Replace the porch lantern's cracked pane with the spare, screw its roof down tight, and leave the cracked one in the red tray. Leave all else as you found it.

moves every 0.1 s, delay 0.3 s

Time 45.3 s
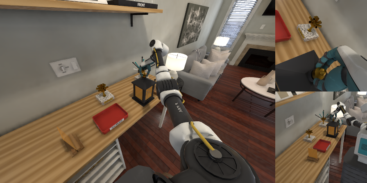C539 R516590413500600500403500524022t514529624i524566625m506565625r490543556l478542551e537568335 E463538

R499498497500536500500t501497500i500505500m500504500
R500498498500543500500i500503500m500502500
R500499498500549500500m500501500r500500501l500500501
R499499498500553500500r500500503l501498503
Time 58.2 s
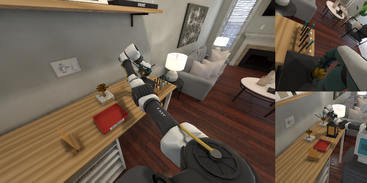C539 R516590412500600500593500536023t515528624i524566625m506566625r490540564l479539558e508572330 E463538

R500498499500454500500m500494498r500500497l500500498
R500498499500450500500r500501497l500500498
R500498498500448500500
R499498498500447500500
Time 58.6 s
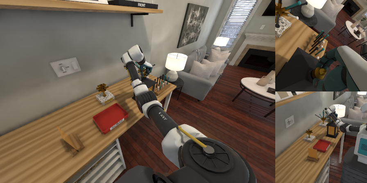C539 R516590413500600500569500572022t515528624i524566625m506565625r490540560l479540554e513582329 E463538

R499498498500447500500t501514496m500493498r500501498l500501499
R499497498500448501500t501516495i499491497m500492497
R499497498500448501500t502518495i499490497r500501499l500501499
R499498498500448501500r500501499l500501499
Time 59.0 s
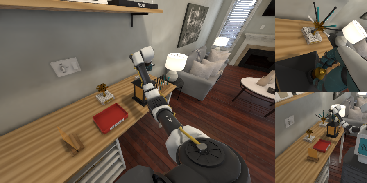C539 R516590413501600500495500600022t515528624i524566625m506565625r490541558l479540552e532591328 E463538

R499498498500448501500
R499497498500452501500m500492497r499501499
R498497498500459501500
R499498498500465501500
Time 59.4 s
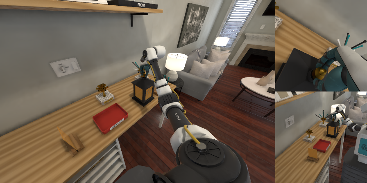C539 R516590413501600500431501572022t515528624i524565625m506565625r490542556l478541551e542583330 E463538

R499497497500471501500t501516496i498492498m500493498r500501500
R498497496501483500500t501517495
Rt501513496i499494498m500495498
R499498497t502516495i499493498m500494497
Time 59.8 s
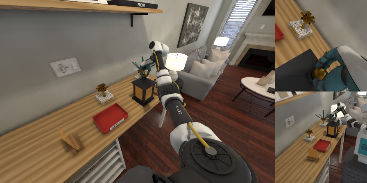C539 R516589413500600499406500534022t515528624i524565625m506565625r490542556l478542551e539573334 E463538

Rt502518494m500493497
Rt502519494i499492497
Rt502517495i499492498
R499498497500502500500t501508498i499497499m500497499
R499497497500504500500t500499500i500501500m500501500
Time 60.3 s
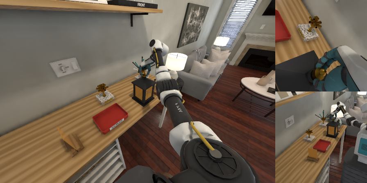C539 R516589413500600500403500524022t514528624i524565625m506565625r490543556l478542551e536567335 E463538

R499498497500514500500t500497500i500503500m500503500
R500498497500526500500t500497500i500504500m500504500
R500499497500533500500
R500498498500540500500
R500498498500548500500i500501500m500502500r500498503l500499503
